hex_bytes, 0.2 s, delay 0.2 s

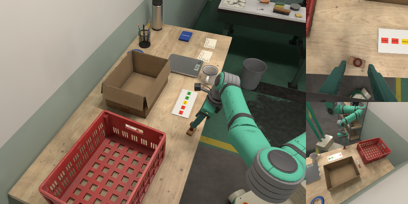R 193 854 698, -27 95 14, 45 -1 89, 53. Camera 953, 0 72 69, 100 0 0

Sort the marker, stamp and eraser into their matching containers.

806807956800800800951
